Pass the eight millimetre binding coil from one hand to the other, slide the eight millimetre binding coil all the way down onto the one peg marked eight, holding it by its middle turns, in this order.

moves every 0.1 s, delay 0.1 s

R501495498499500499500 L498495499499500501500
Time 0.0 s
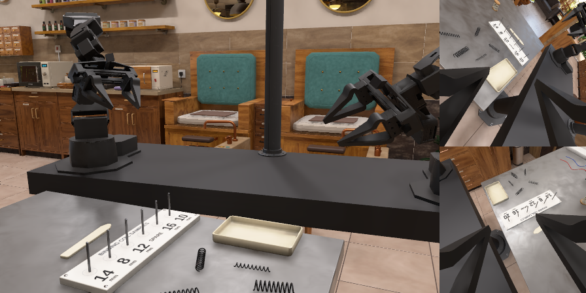C513 R447528454551571451441487420066 L542533411420557517498468595066

R503496491497499500500 L494498495498501502500
R507498480494497501500 L487504490497502502497
R511501465490494503500 L478513481495503502500
R515504451487491504500 L471521474493505503500
R518508443485489505500 L466527470492506503500
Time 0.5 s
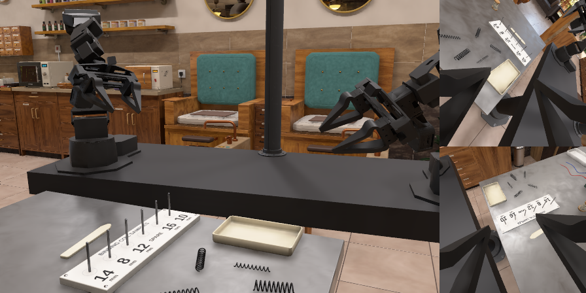C513 R450530447552569450448479417066 L538538407420558518502472596063

R518510439484489506500 L465530468492507503496
R519511438483489506500 L464533469491507503500
R520512437483488507500 L464535471490508503500
R521513437482487507500 L464538474489509503500
R521514438481485508500 L465540476489510503497
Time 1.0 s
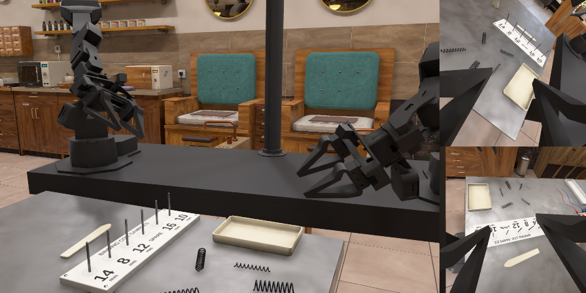C513 R458538424555564446471454416066 L525554396422559520514485598059

R523514439478483509500 L468540480489510503500
R524514441476481510500 L473537485489510503500
R524512447475480510500 L478529490491508503500
R522509457476481509500 L483521494493506503500
R518504469480484507500 L488511496
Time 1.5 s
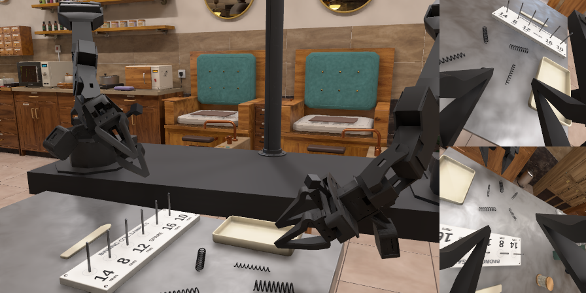C513 R467547403561556444506427432066 L516571391424560523528498596056

R514500479485488504500 L492503497497501502497
R509496486490493502500 L494497497498500502497
hold
R503492494
hold
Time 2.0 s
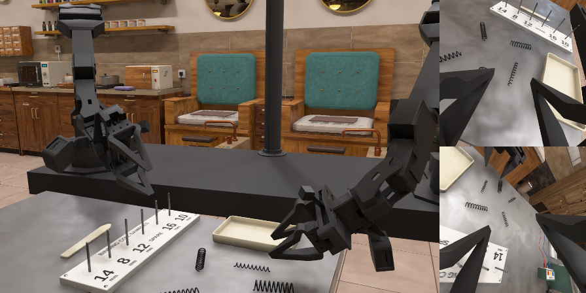C513 R471549398564553444517419443066 L515573391424560523529500596053

hold
L492497499498502502474
L488502501498505502463
L485510503498509502500
L485515504499512501500
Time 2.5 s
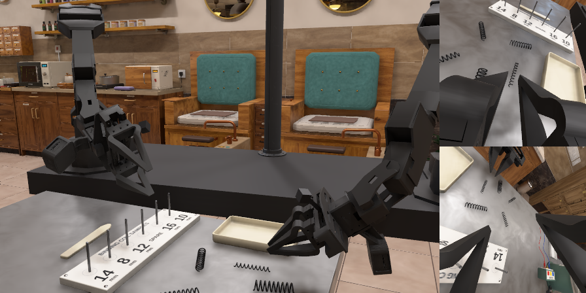C513 R471549398564553444517419443066 L514575391424560526533500594016

L487517502
L490515500
L493510499
L494504498
hold
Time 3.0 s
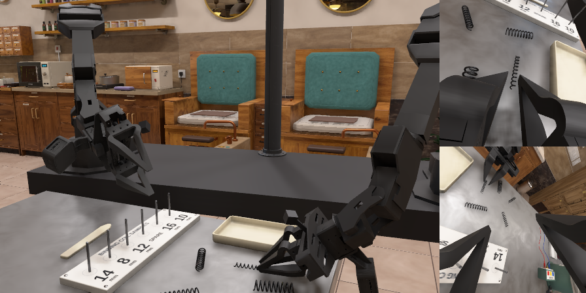C513 R471549398564553444517419443066 L511583392427561532540500591016

L495497497
L495497498499500502484
hold
hold
L496496499
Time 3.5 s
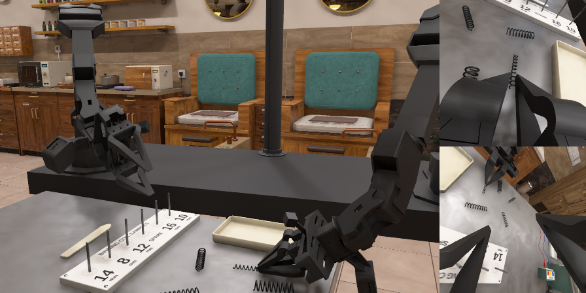C513 R471549398564553444517419443066 L511583392427560532540501592007

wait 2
L495483498499499502500
L493470497499497503500
L489458497502492504500
L484448498504487505500
L478447499506483506500
L473448501507481506500
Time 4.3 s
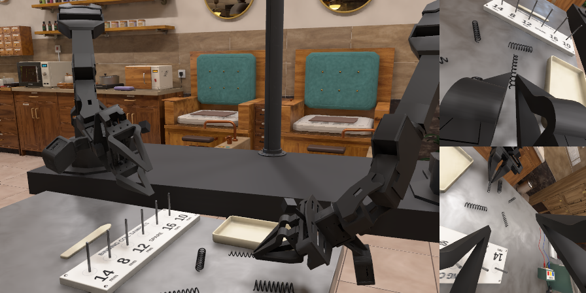C513 R471549398564553444517419443066 L508574392422557526528495596007

L466447501507480507500
L460445500508480507500
L455449501508481507500
L451453500507482506500
L453458500506484505500
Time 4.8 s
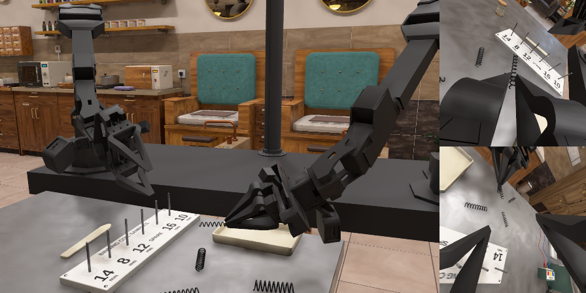C513 R471549398564553444517419443066 L494562393415552511502481598007

L457463501504486505500
L465470500503490504500
L474477499501493504500
L483484498500495503500
hold
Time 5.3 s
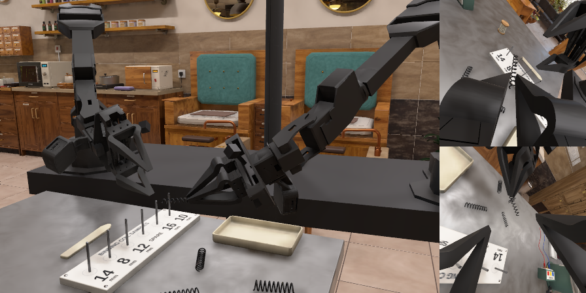C513 R471549398564553444517419443066 L482555394413549502488475596007

hold
hold
hold
L495489499500500502500
hold
hold
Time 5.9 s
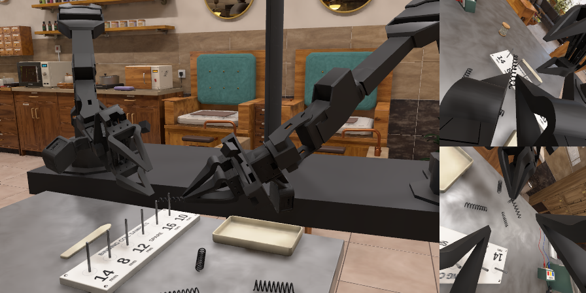C513 R471549398564553444517419443066 L481554394413550501487475596007

L496490499
hold
R502491496498499499488
R505492494498497500500
R509493490498495500481
R514494485499492501500
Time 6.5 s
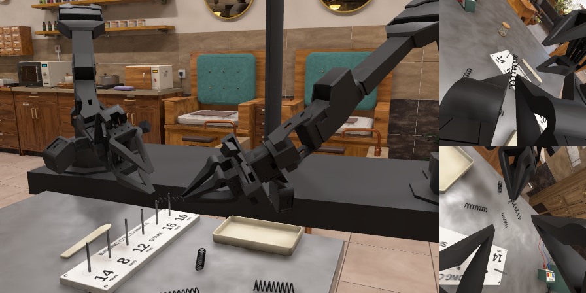C513 R472549397565553446518420443041 L481554394413550501487475596007

R518496482499488501488
R520498482499486502500
R520500483499486503491
R518501485498490502500
R516500488
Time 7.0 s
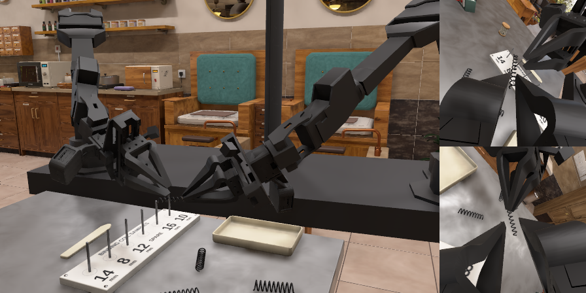C513 R479552392572555458529421446020 L481554394413550501487475596007

R514499491
R512496494
hold
hold
hold
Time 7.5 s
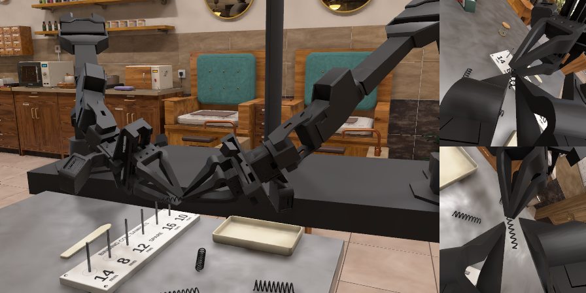C513 R483554390572556459531421447020 L481554394413550501487475596007

R502491496498500499480
hold
hold
hold
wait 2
L496490500499500502510
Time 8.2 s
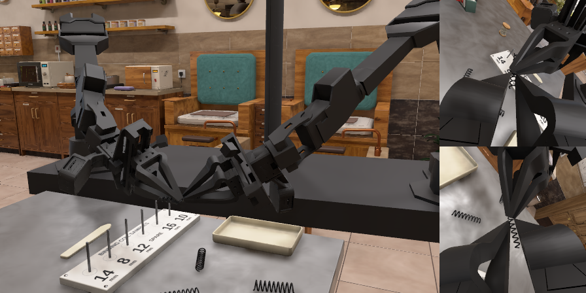C513 R482554390572556459531421447008 L481554393413550501487475596007

L496490500499500502509
hold
hold
L502485499
L511475499498500503500
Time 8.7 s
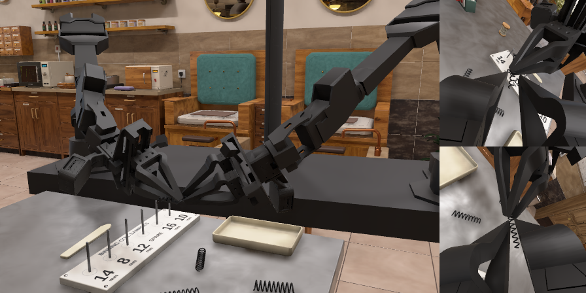C513 R483554390572556459531421447007 L481554393413550501487475596016

R501487497495498501500 L524466498498500504506
R498481499490496504500 L535455497
R493477501484492509500 L541453496498499504511
R487475502479488514500 L540458497
R482471502475486517500 L534464499499500503508
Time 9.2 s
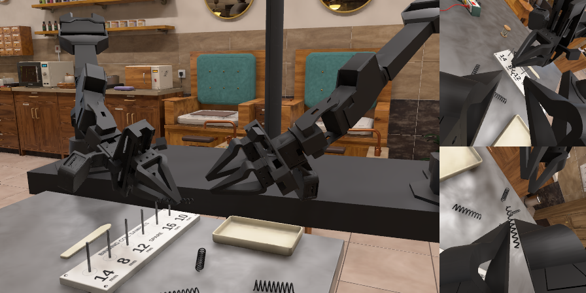C513 R481555391570558459542420458007 L494547393413549500486475596031

R477473502473485518500 L526470500
R474475502473485518500 L517476501
R472477502473485518500
R471478503474486518500 L504482501
R470479503474486518500
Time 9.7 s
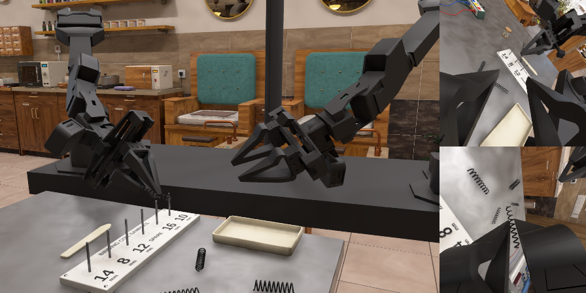C513 R471553393564562455569428498007 L501544393413549501487475596039

R471481503474486519500
R471482503473485519500
R472484502473485518500
R474485502474485518500
R476487501475486517500
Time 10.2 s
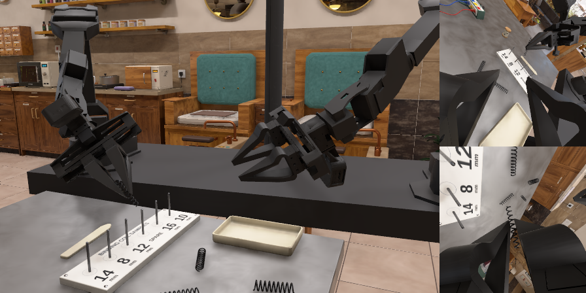C513 R460553395558563449582456538007 L501543393413549501487475596039

R480488501475486517500
R485491500476487516500
R489494499479489514500
R494496498484492511500
R497497499489495507500
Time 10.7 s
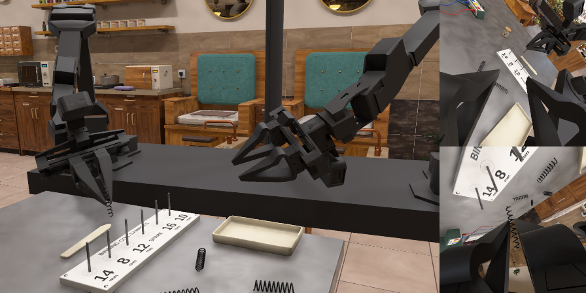C513 R454556396554561442578491562007 L501543393413549501487475596039

R499497499493497504500
hold
hold
hold
hold
hold
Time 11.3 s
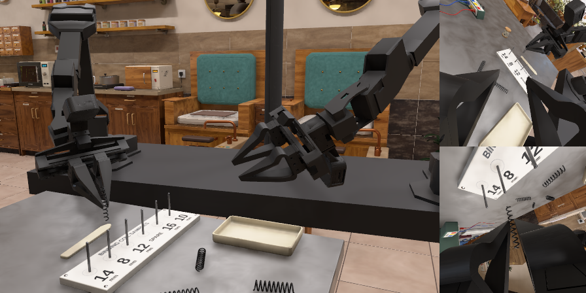C513 R454557396553560441576497565007 L501543393413549501487475596039

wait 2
R502497500497500501500
R502500501
R503502502496500502500
R503503502497500501500
R502503502497500501500
R502502501
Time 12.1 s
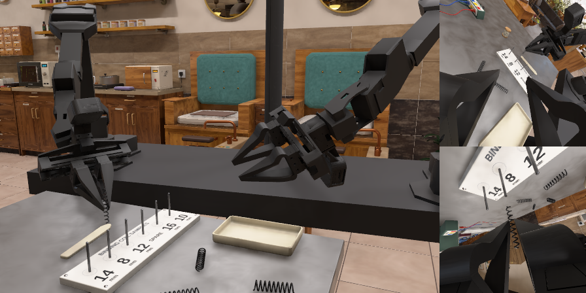C513 R454559397552559439575502566007 L501543393413549501487475596039

R501500500
R501498500499501499500
hold
hold
hold
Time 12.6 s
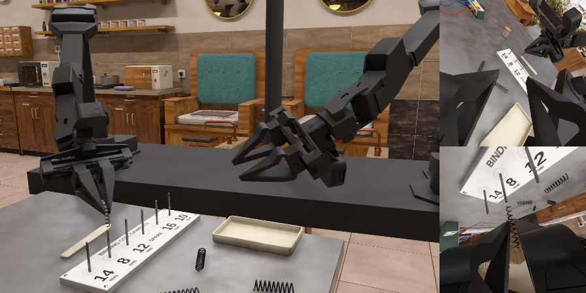C513 R454560397552559438576502565007 L501543393413549501487475596039

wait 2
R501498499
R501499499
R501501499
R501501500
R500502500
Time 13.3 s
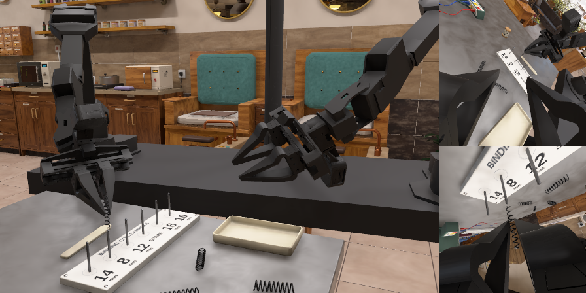C513 R454561397552559438576503565007 L501543393413549501487475596039

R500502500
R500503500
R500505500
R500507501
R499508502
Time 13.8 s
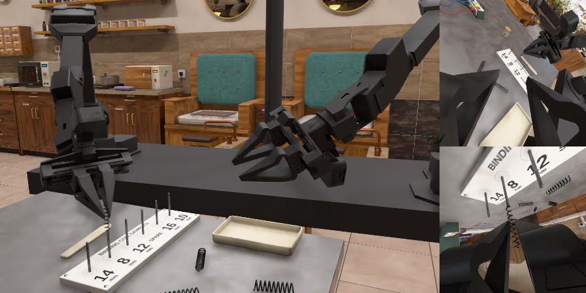C513 R454562397552558437576503565007 L501543393413549501487475596039

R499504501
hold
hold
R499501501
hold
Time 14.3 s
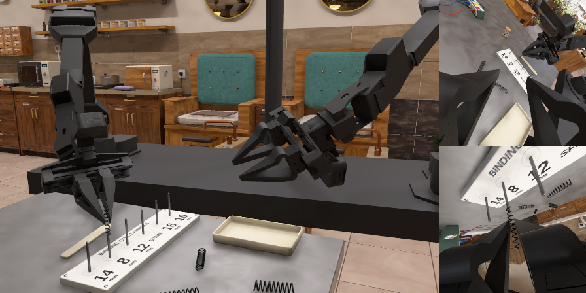C513 R454564397552558437576503565007 L501543393413549501487475596039

R499499500
R499491499499500499500
R499484498497501499500
R499487498497500499500
R499493499498500500500
R499497499
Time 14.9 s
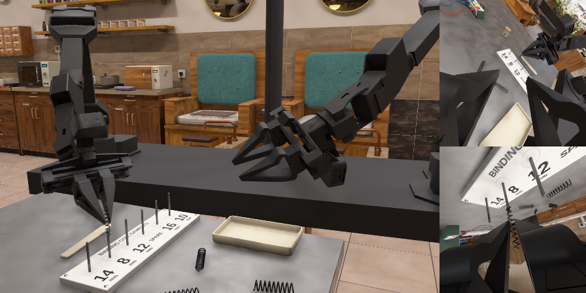C513 R454564397552558437576503565007 L501543393413549501487475596039

R499499499
R499500499
R499500499500501499500
hold
hold
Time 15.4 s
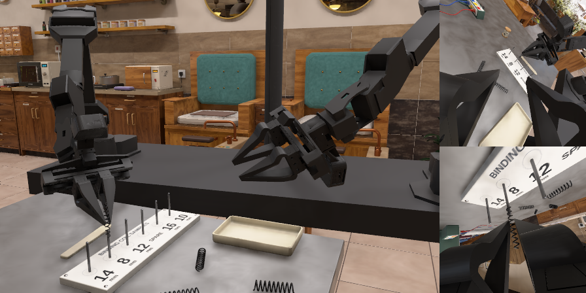C513 R454564397552558437576503565007 L501543393413549501487475596039

hold
R499500499
R499504499
R499509499499500500500
R499514500
R499515499
R500517498500501499500
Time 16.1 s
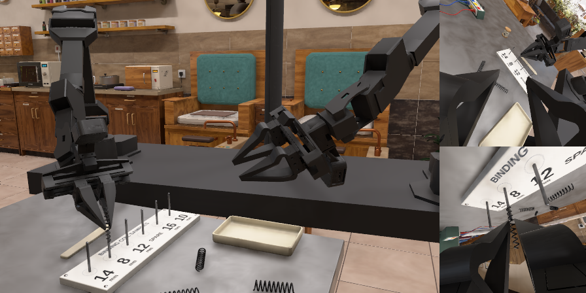C513 R454567397552557436575504565007 L501543393413549501487475596039

R501514496
R501512496499501499500
R501509497499500499500
hold
hold
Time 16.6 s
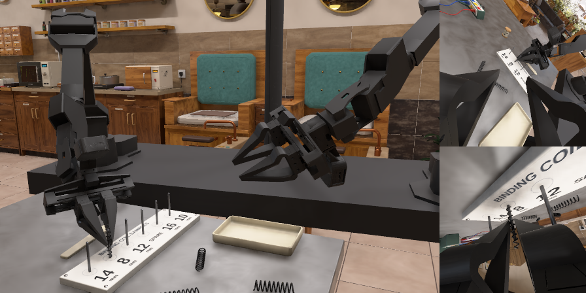C513 R454573396552557436576504565007 L501543393413549501487475596039

R501499498
R501499499
R501502499
R501506499499500500500
hold
R501507499
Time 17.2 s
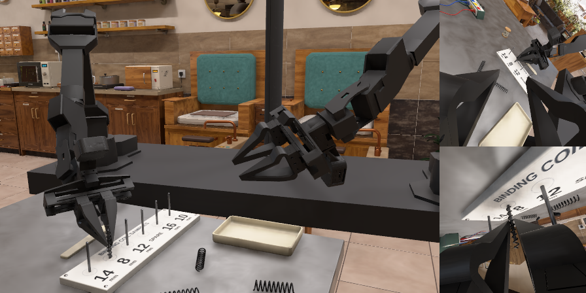C513 R454573396552556435576505565008 L501543393413549501487475596039

hold
hold
R501503500500500500500
R501500500499500500500
R501504499
R501508498
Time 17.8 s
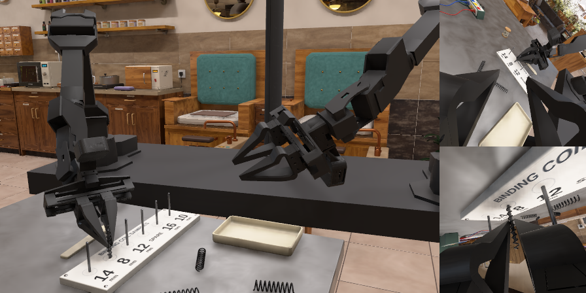C513 R454573396552555435576505565007 L501543393413549501487475596039

R501509498
R501509498500500500500
hold
hold
R501501499500500500512
